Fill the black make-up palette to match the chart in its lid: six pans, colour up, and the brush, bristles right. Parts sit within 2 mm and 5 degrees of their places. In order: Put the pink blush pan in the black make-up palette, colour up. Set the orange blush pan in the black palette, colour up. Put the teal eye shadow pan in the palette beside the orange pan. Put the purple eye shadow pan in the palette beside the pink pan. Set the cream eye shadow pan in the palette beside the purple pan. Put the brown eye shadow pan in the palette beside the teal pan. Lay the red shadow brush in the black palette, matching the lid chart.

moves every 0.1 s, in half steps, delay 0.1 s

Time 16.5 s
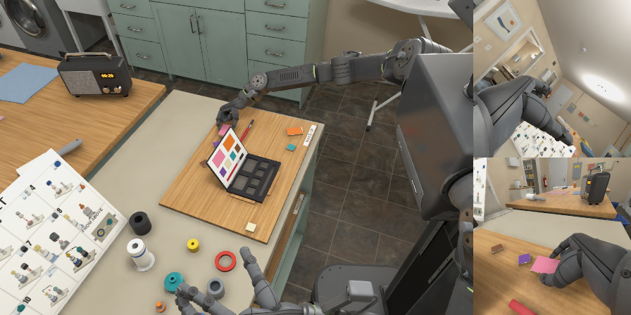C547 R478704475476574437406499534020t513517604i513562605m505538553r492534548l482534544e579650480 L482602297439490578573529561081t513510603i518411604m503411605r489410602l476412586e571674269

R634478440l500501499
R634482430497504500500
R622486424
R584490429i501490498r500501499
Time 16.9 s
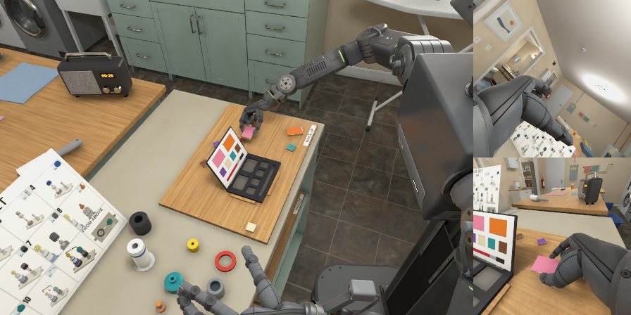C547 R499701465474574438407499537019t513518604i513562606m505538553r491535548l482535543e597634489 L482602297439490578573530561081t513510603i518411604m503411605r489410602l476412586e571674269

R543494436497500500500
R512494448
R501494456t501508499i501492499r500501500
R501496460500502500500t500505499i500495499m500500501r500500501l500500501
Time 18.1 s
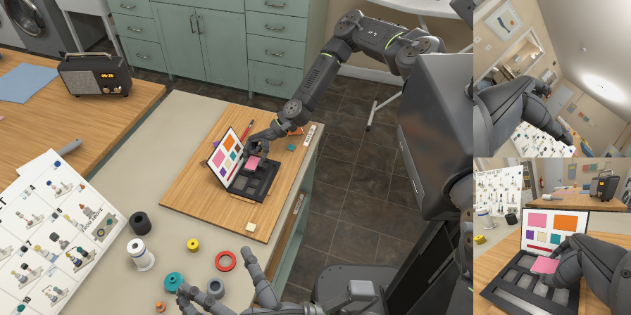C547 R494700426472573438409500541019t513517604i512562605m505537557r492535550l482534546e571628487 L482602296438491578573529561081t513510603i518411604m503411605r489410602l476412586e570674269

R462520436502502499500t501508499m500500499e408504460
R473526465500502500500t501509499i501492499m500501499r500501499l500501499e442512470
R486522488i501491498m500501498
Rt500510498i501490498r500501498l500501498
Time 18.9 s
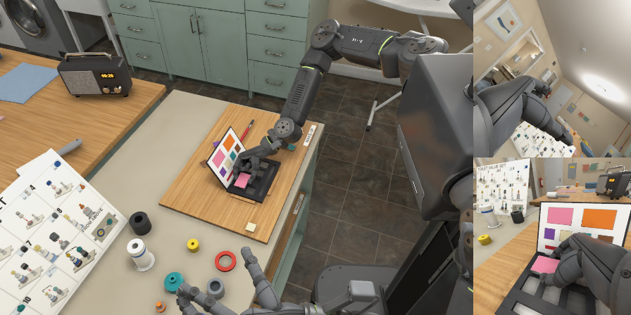C547 R488705417471573438409500542020t513518604i512562606m505537555r491535549l482534544e559629482 L482602296438490578573529561081t513510603i518411604m503411605r489410602l476412586e571674269

hold
hold
R501498502
hold
hold
R503500500
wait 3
R503500500500502500500
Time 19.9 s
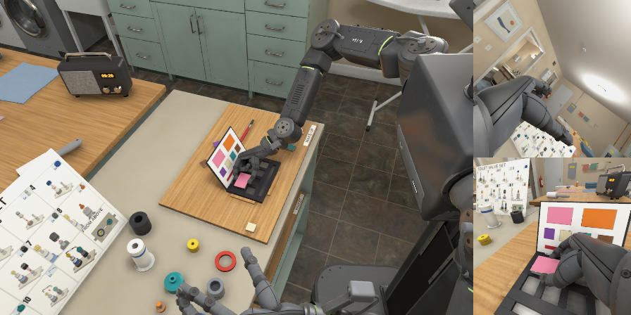C547 R488705418471573438409500542019t513518604i513562606m505537556r492535550l482534546e559629482 L482602296438490578573529561081t513510603i518411604m503411605r489410602l476412586e571674269

R501502502500504500500
R501504502
hold
hold
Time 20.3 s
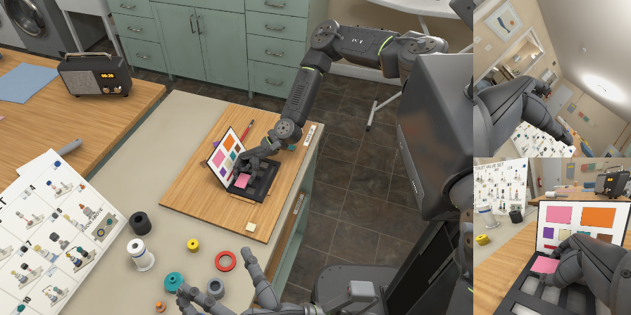C547 R488706418470573438410500544019t513518604i513562606m505537556r492535550l482534546e559630481 L482602296438490578573529561081t513510603i518411604m503411605r489410602l476412586e571674269

hold
Rt500504499i500496499
Rt500501500i500499500
Rt500499500i500501500
Rt500499500i500501500
Rt500498500i500502500
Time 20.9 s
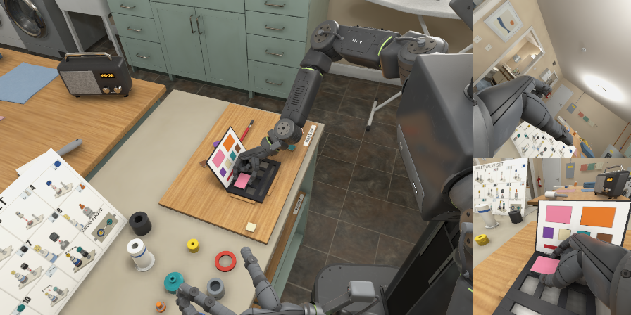C547 R488706418470573439410500544021t513516604i512564606m505537556r492535550l482534546e559630481 L482602296438490578573529561081t513510603i518411604m503411605r489410602l476412586e571674269

Rt500497500i500503500
Rt500497500i500503500
Rm500500503r500500502l500500501
Rt500501500i500498500m500500504r500499504l500499503
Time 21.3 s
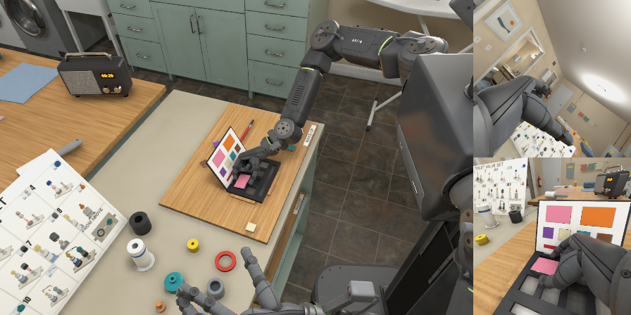C547 R488706418470573439410500544026t513513604i512567606m505536557r492535551l482533546e559630481 L482602296438490578573529561081t513510603i518411604m503411605r489410602l476412586e571674269

R503494500t500501500m500500504
R503492500t500503500i500497500m500500504r500500504l501500503
R500492500t500503500i500496499m500500502r500500502
R498494501t500507499i501492498m500501500r500501500l501500500
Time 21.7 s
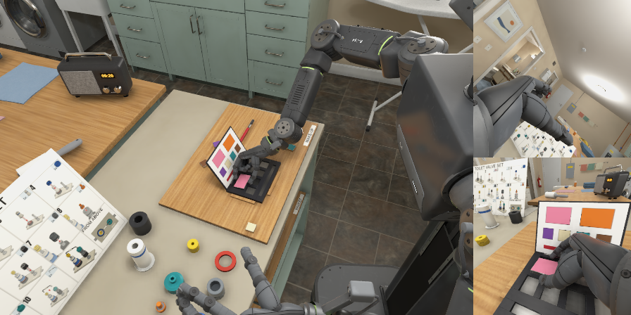C547 R488705418470573439410500544022t513516604i512564606m505536562r492534555l482533549e559629482 L482602296438490578573529561081t513510603i518411604m503411605r489410602l476412586e571674269

R497498502t500504500i500495500m500500501r500500501l500500501
R497498502t500501500i500499500m500500501r500500501
Rt500504500i500496500m500500499r500500499l500501500
Rt500499500i500499500m500501500r500500499l501500500
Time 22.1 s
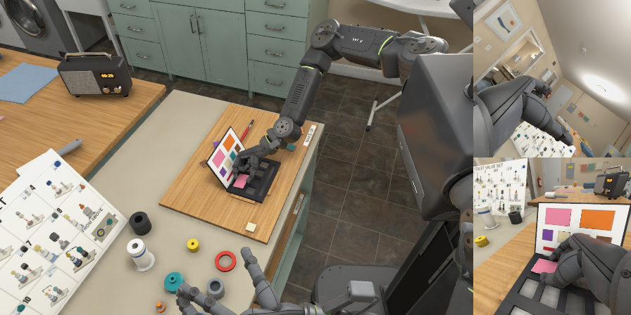C547 R487705418470573439410500544016t513519604i513559605m505536562r492534556l482533550e559629482 L482602296438490578573529561081t513510603i518411604m503411605r489410602l476412586e571674269

Rt500504499i500495499l500500499
Rt500501500i500500501m500500501r500500501l500499500
Rt500501500i500499500
Rt500505499i500496499m500500499r500500499
Rt500502501i500498500m500500501r500499500
Rt500502500i500497500m500499500r500500499
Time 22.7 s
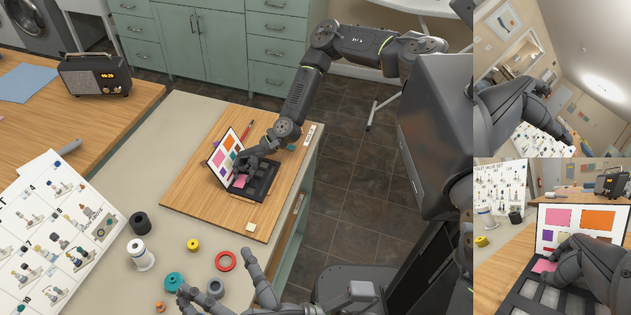C547 R487705418470573439410500544009t513523604i513555605m505537562r492534555l482532550e559629482 L482602296438490578573529561081t513510603i518411604m503411605r489410602l476412586e571674269

Rt500505499i501493499m500500498r500500498l500501499
R501496502i501494498m500500498r500500499
R502490503t500501500i500500499m500500499
R512478506t500492501i499510501m500500502r500500502l500500501
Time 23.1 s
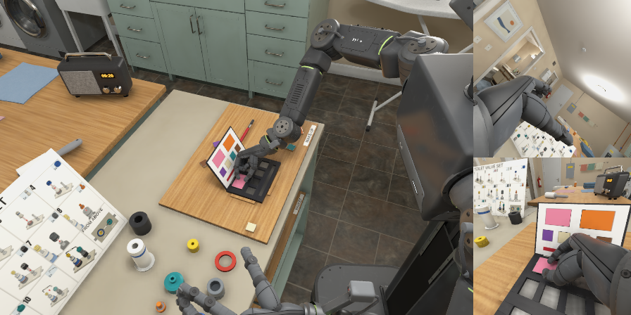C547 R487704419470573439410500544002t513528603i514549604m505537560r492534554l482533549e559629482 L482602296438490578573529561081t513510603i518411604m503411605r489410602l476412586e571674269

R526468509t500489501i499513502e516470516
R529468509e518472515
R522478507e511480509
hold
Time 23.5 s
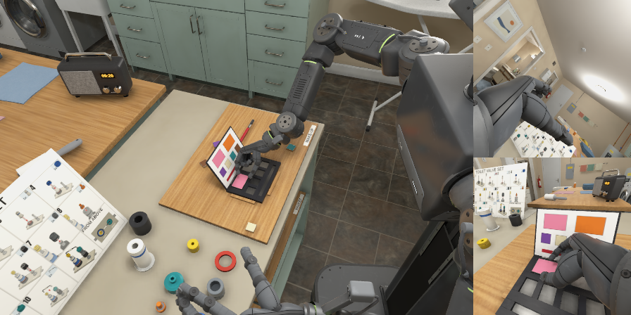C547 R490700420470573439410500544018t513518604i513561605m505536562r492534555l482533550e562625484 L482602296438490578573529561081t513510603i518411604m503411605r489410602l476412586e571674269

R503496500500500500500
hold
hold
R513482494e496482501
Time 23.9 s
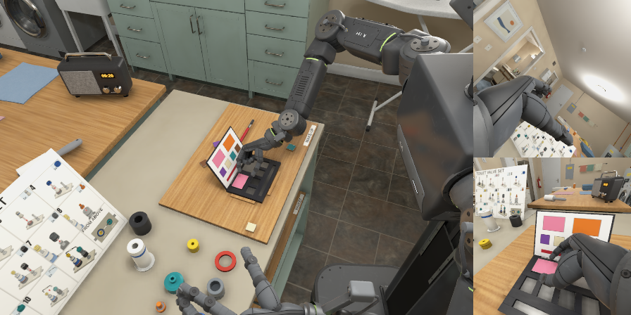C547 R490699420470573439410500544019t513517604i513562605m505537562r492534556l482533550e562624484 L482602296438490578573529561081t513510603i518411604m503411605r489410602l476412586e571674269

R528466488e492460503
R542448480e490442502
R553442475e488434501
R552446476e487436499
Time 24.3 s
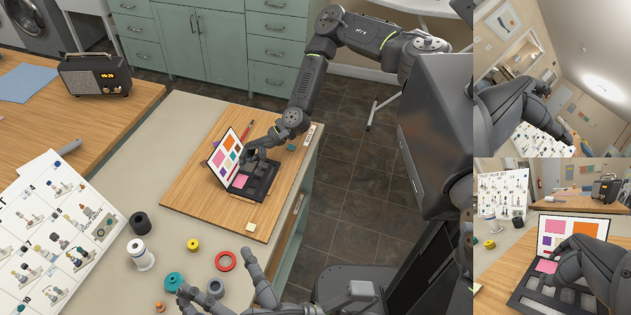C547 R495693418470573439410500544019t513517604i513562605m505537562r492534556l482533550e561616485 L482602296438490578573529561081t513510603i518411604m503411605r489410602l476412586e571674269

R545456481e490448497 Le498500501
R529472489e496468498
R515486494
hold
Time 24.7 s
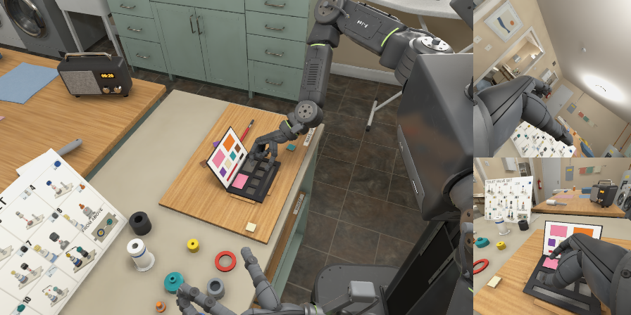C547 R502687415469573439410499544019t513517604i513562605m505537562r492534556l482533550e560610485 L482602296438490578573529561081t513510603i518411604m503411605r489410602l476412586e571674269

hold
hold
R502498499
R500498493500498503500
R500496483498494504500
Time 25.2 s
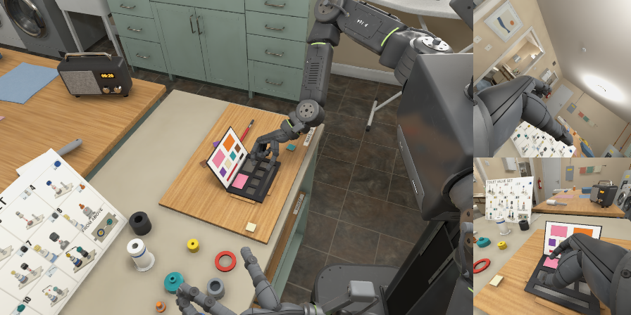C547 R502686414470573439410500544019t513517604i513562605m505537562r492534556l482533550e560610485 L482602296438490578573529561081t513510603i518411604m503411605r489410602l476412586e570674269

R499494467493488505500e489514495
R498490452492482506500e491520494 Le496502501
R495486437489476508500e491530494
R496482425486472512500e487536492
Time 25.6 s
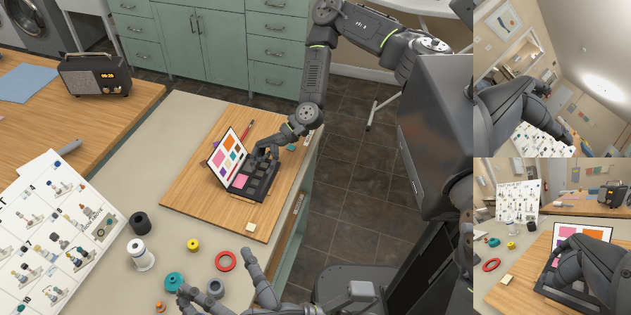C547 R501685407473570433407498536019t513517604i513562605m505537562r492534556l482533550e558612484 L482602296438490578573529561081t513510603i518411604m503411605r489410602l476412586e570674269

R498478413482468515500e485544489
R501474404481466518500e485556486
R505468399478464521500e490564485
R506462398476462522500e496574483
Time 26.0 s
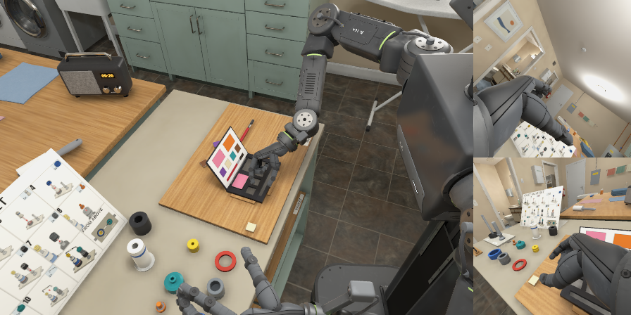C547 R501681391481560422402492517020t513517604i513562605m505537562r492534556l482533550e555621481 L482602296438490578573529561081t513510603i518411604m503411605r489410602l476412586e570674269

R506458401474462526500e502582482
R508454407474464528500e508588480
R507454419475468530500e518596477
R504454436479472532500e529600475
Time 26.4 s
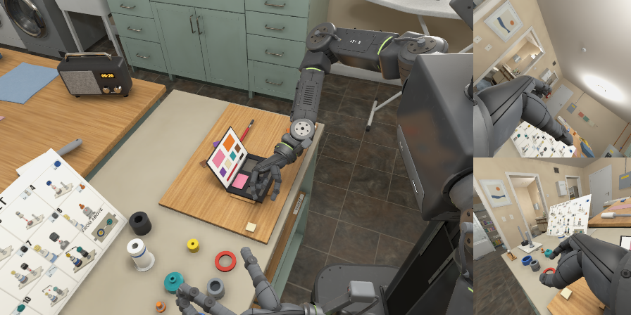C547 R502673374491546412402478498020t513517604i513562605m505537562r492534556l482533550e556634478 L482602296438490578573529561081t513510603i518411604m503411605r489410602l476412586e570674269

R498460455481480533500e542602476
R492470479486486532500e556604473
R485482503489494530500e570602471
R483486521491500526500e582600467
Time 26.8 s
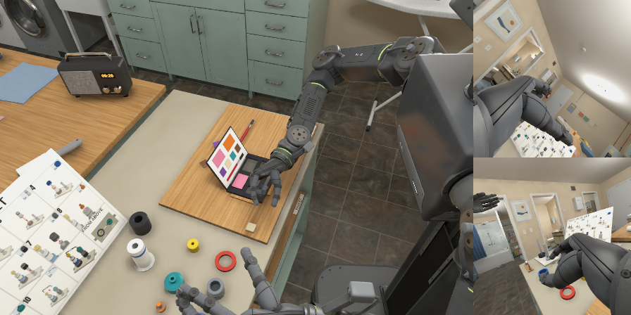C547 R501667369494537407409461491020t513517604i513562605m505537562r492534556l482533550e563650474 L482602296439490578573529561081t513510603i518411604m503411605r489410602l476412586e570674269

R485478535488506518500e590594464
R492464547482510510500e594588461
R498456563480512502500e601578459
R500462583482516498500e608568456
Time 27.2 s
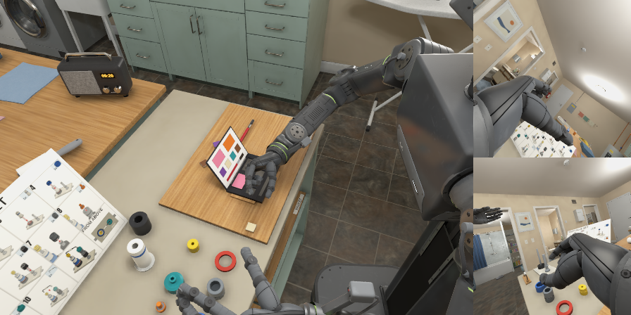C547 R498662376488528405412453497020t513517604i513562605m505537562r492534556l482533550e578665468 L482602296439490578573529561081t513510603i518411604m503411605r489410602l476412586e570674269

R503480608487522495500e617558454
R509502628495528489500e624546454
R521524644501532484500e628532456
R532542656507536478500e629518458
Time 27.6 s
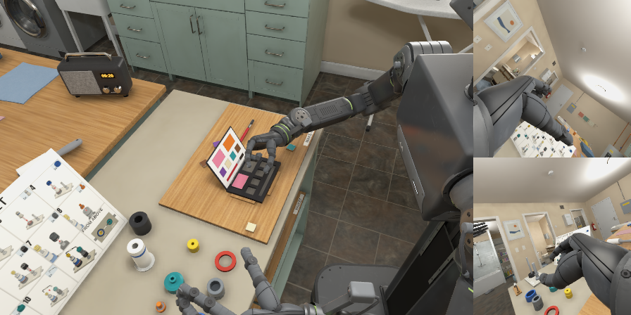C547 R499660396476525406410458512020t513517604i513562605m505537562r492534556l482533550e598673461 L482602296439490578573529561081t513510603i518411604m503411605r489410602l476412586e570674269

R547554665512538472500e628504459
R561562667517540469500e626492460
R577564666521540463500e621480464
R591562661524540461500e613470467
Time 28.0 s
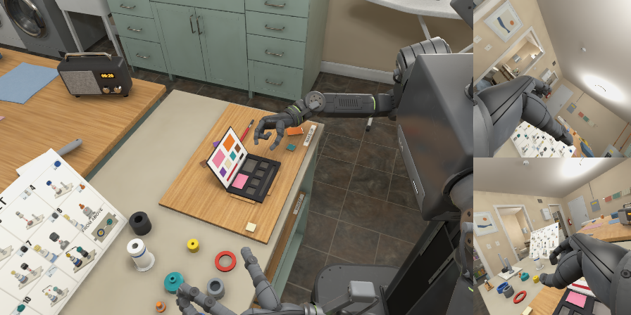C547 R508670424461538416409472530020t513517604i513562605m505537562r492534556l482533550e619672455 L482602296439490578573529561081t513510603i518411604m503411605r489410602l476412586e570674269

R600556652523538459500e606464470
R604550642524536461500e595458472
R608540629524532461500e585456475
R605530614522530462500e574456477
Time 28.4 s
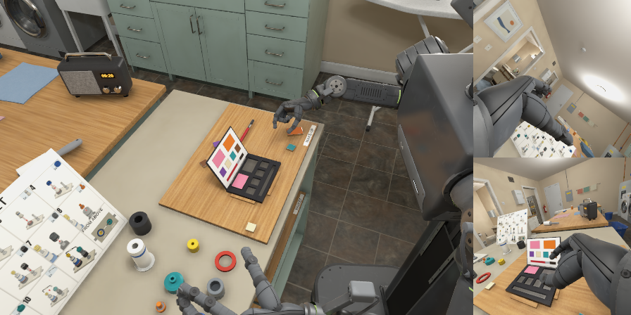C547 R525680449456558432412488546020t513517604i513562605m505537562r492534556l482533550e636665450 L482602296439490578573529561081t513510603i518411604m503411605r489410602l476412586e570674269

R598520597520526466500e563458478
R586514581516524471500e551462482
R572508564514518475500e541468486
R554504550512514482500
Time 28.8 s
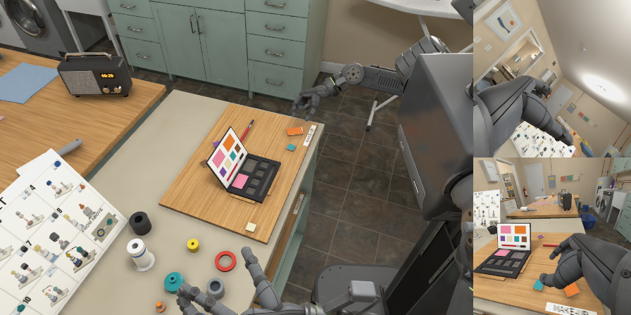C547 R540683464459572444418498558020t513517604i513562605m505537562r492534556l482533550e646659446 L482602296439490578573529561081t513510603i518411604m503411605r489410602l476412586e570674269

R537502532508510487500
hold
R509500506
hold
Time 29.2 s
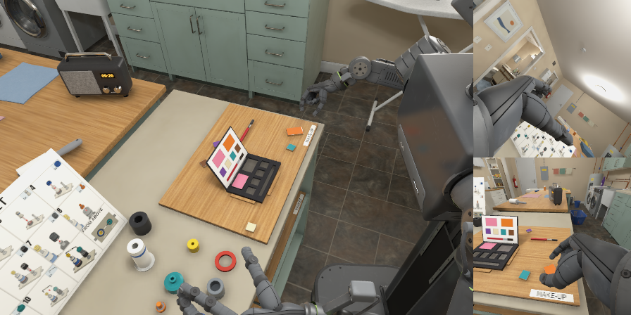C547 R545684469460576449421500561020t513517604i513562605m505537562r492534556l482533550e648657445 L482602296438490578573529561081t513510603i518411604m503411605r489410602l476412586e570674269

hold
R498510504500506500500t500499500i500501500
R495522511500516500500t500493500i500507500
R495534513500538500500t500491500i500509500
R496538512502560499500i500507500
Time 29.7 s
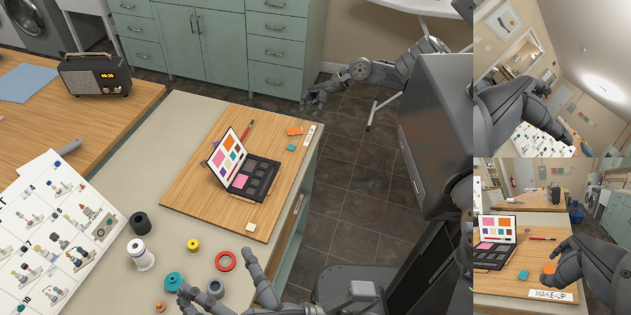C547 R544686470458576451424500565025t513514604i513566605m505537562r492534556l482533550e648659443 L482602296438490578573529561081t513510603i518411604m503411605r489410602l476412586e570674269

R497538507502576499500e470574377
R495538503502584499500e457574369
R493538500502584499500e446566374
R491540501502580499500e439556389
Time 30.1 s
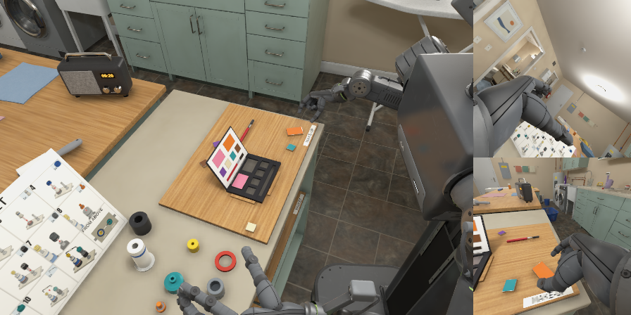C547 R543693472442577473458501591033t513508604i513571605m505537562r492534556l482533550e642671423 L483602296438490578573529561081t513510603i518411604m503411605r489410602l476412586e570674269

R488540501502562499500e448540422
R487538502502540499500e462526456
R490528500502520499500e479512481
hold
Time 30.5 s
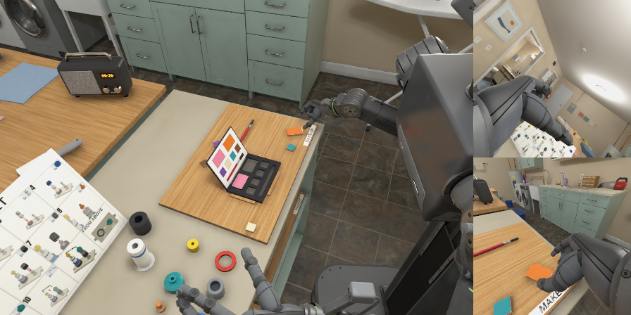C547 R541700473437577494490500600033t513508604i513571605m505537562r492534556l482533550e635676413 L482602296438490578573529561081t513510603i518411604m503411605r489410602l476412586e570674269

hold
hold
hold
R491510501500502500500t500503500i500499500e497502510
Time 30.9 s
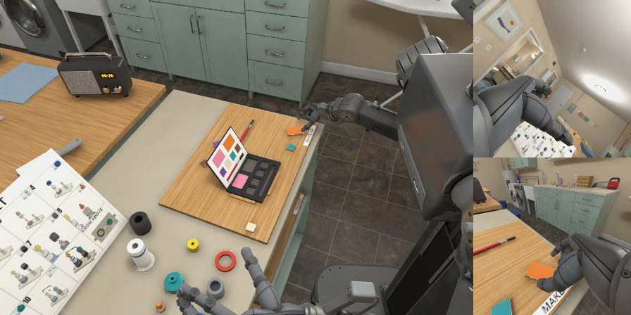C547 R540701473437577495492500600033t513508604i513571605m505537562r492534556l482533550e634676412 L482602296438490578573529561081t513510603i518411604m503411605r489410602l476412586e570674269

R483520500t500508500i500494500m500500499r500500499l501500499e494504519
R477530499t500503500i500498500m499500500r499500500l501500500e493506525
R478534501498502501500t500504500i500497500m499500500r500500499e494506526
R484532502t500498500i500501500m500500501r500500501e497502524
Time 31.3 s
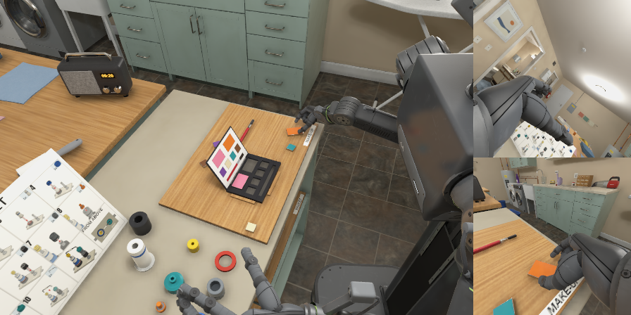C547 R537705473437577496493500600026t513513604i513567605m505537562r491534555l482533550e633677416 L482602296438490578573529561081t513510603i518411604m503411605r489410602l476412586e570674269

R490528500500502500500e499500520
Re504496519
R500510500
hold
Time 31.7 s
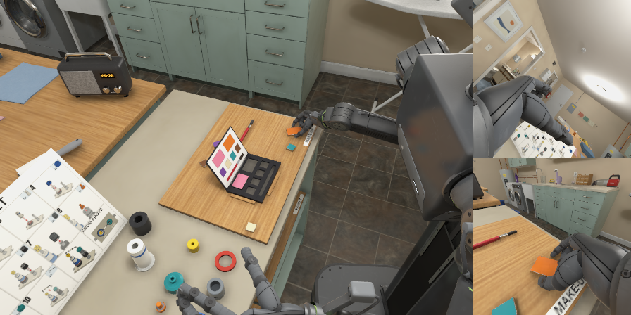C547 R536709472437577497494500600028t513511604i513568605m505537563r492534556l482533550e634677419 L482602296438490578573529561081t513510603i518411604m503411605r489410602l476412586e570674269

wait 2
Rt499503501i500497500
Rt499505500i499495500
hold
Rt499505500i500495500
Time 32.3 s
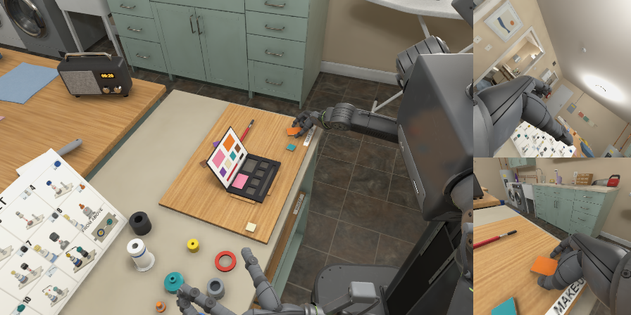C547 R536709472437577497494500600025t514513605i513565606m505537563r492534556l482533550e634677419 L482602296438490578573529561081t513510603i518411604m503411605r489410602l476412586e570674269

Rt499504500i500494500
Rt499504500
Rt499505500i500494500
Rt499502500i500498500
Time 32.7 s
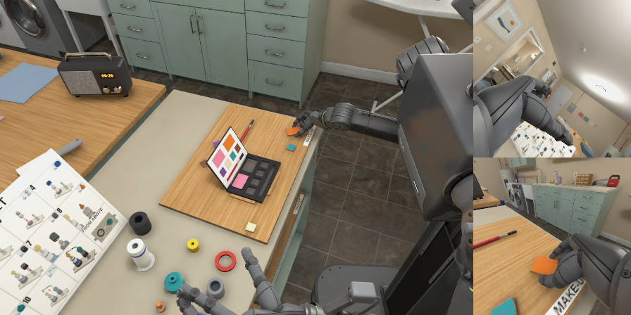C547 R536708473437577497494499600021t514516605i513562606m505537563r492534556l482533550e634677419 L482602296438490578573529561081t513510603i518411604m503411605r489410602l476412586e570674269

Rt499505499i500493498m500500499r500500499
Rt500509498i501489497m500500497r500500497l500500498
Rt500510498
Rm500500497
Rm500500497r500500498l501500498
Rr500500498
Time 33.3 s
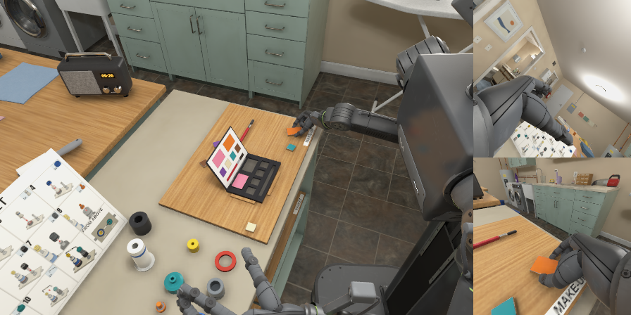C547 R536709472437577497494500600020t514516605i513560605m505537558r492534552l482533547e634677419 L482602296438490578573529561081t513510603i518411604m503411605r489410602l476412586e570674269

Rm500500497r500500498l500500498
hold
Rt499510498m500500497r500500498l500500498
R499494498500498500500e506496515
R493478493500496500500e512488538
R477466477500484500500t500508499i501492499m500501498r500501498l500501499e516480572
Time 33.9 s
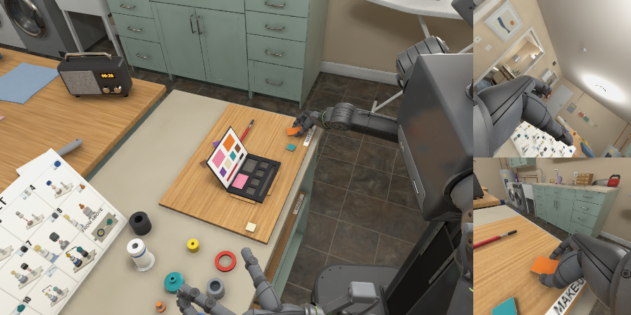C547 R535708472437577496493500600020t513516604i513560605m505537554r492533550l482533545e635676421 L482602296438490578573529561081t513510603i518411604m503411605r489410602l476412586e570674269

R451464454500464500500t500505499i500495499m500501499r500501499e508478595
R431472433498444501500t501506499i501494499m500500501e492478611
R416482419498430501500t501507499i501493499r500501500e474476623
R411486416498422501500t501509499i501492499m500500501e455470634
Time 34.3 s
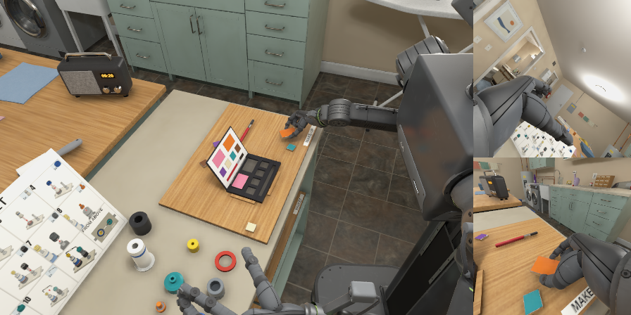C547 R525703462440577480468500595020t513516604i513560605m505537555r492534549l482534544e634673438 L482602296438490578573529561081t513510603i518411604m503411605r489410602l476412586e570674269

R410488414498420501500t501510499i501491499e434464642
R410490414500418500500i501490498m500501499r499501499e413456644
R409490412500418500500l500501499
R410494417500424500500m500500498
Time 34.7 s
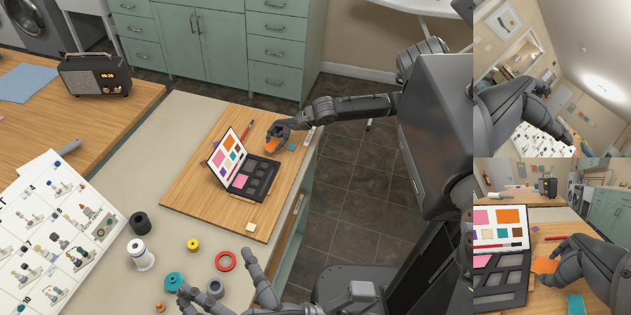C547 R510701446455577455429500570020t513516605i513560605m505538554r491535548l482535544e621667461 L482602296438490578573529561081t513510603i518411604m503411605r489410602l476412586e570674269

R414498426498432501500
R429508445498448501500
R448518468500468500500
R469520487500484500500
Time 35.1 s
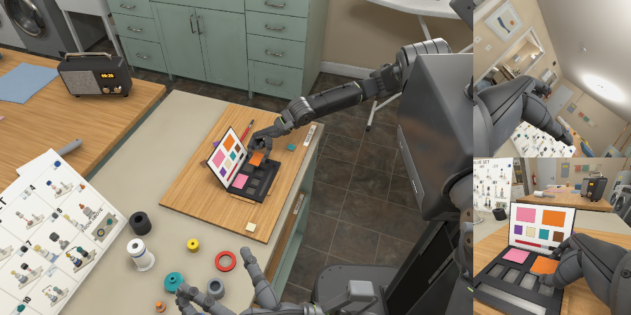C547 R497703435472577443410500543020t513516605i513560605m505537553r491536548l482535543e602662473 L482602296438491578573529561081t513510603i518411604m503411605r489410602l476412586e570674269

hold
hold
Rt501507499i500494499m500500501
Rt501505499i500496499m500500502r500500501l501499501
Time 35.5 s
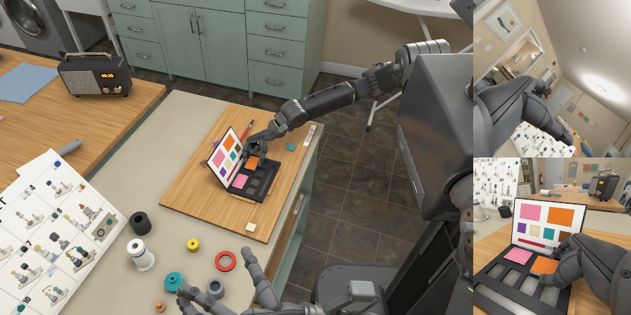C547 R495705435474577442409500541020t513516605i513560605m505537553r491536548l482535543e600662473 L482602296438490578573529561081t513510603i518411604m503411605r489410602l476412586e570674269

Rm500500503l501499502
R502500499r500499502
R502502499500504500500m500500502
R502504499500508500500
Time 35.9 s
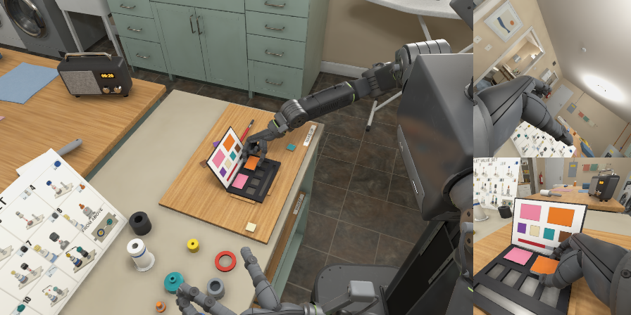C547 R495705435474577442409500541020t514516604i512561605m505537556r491535550l482534545e600662473 L482602296438490578573529561081t513510603i518411604m503411605r489410602l476412586e570674269

R502504499
R500504500
hold
hold
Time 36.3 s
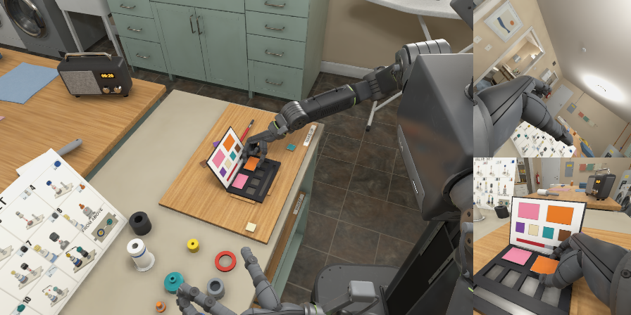C547 R495706435472577443410500544020t514516604i512561605m505537556r491535550l482534545e600664471 L482602296438490578573529561081t513510603i518411604m503411605r489410602l476412586e570674269

hold
hold
R504498499
R504498499500498500500
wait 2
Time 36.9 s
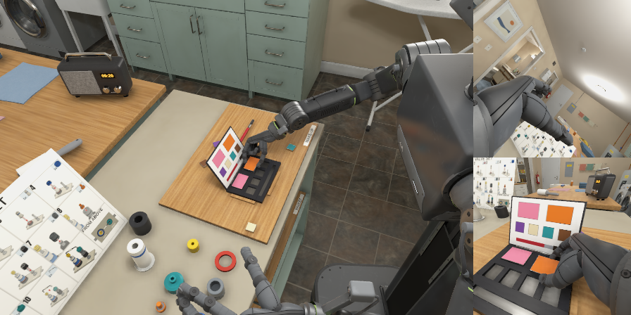C547 R495706435472577443410500543020t514516604i512561605m505537556r491535550l482534545e600664471 L482602296438490578573529561081t513510603i518411604m503411605r489410602l476412586e570674269

hold
Rt500504500i501496500m500500501r500500501l500500501
Rt500501500i500499500m500500501r500500501
Rt500499500i500501500m500500499r500500499l500500499
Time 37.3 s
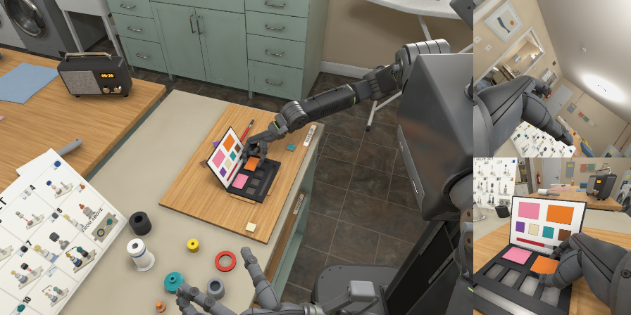C547 R495706435473577443410500543021t513516605i513561606m505537557r491535551l482534546e600663472 L482602296438490578573529561081t513510603i518411604m503411605r489410602l476412586e570674269

Rt500499500i500501500m500500499r500500499l500500499
Rt500498500i500502500
Rt500497500i500502500
Rt500498500i500502500
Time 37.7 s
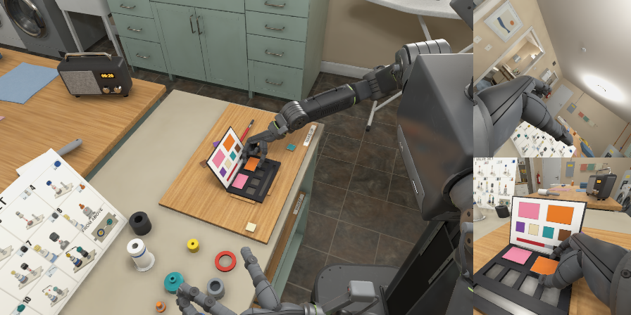C547 R495706435473577443410500543024t513514605i512563606m505537556r491535550l482534545e600663472 L482602296438490578573529561081t513510603i518411604m503411605r489410602l476412586e570674269

Ri500502500m500500503r500500502l501499502
Rt499502500i500500499m500499504
R502494499i500499500m500500505l501499503
R502492499t499504500i500497500m500500504r500499504l500500504
R498492501l500500503
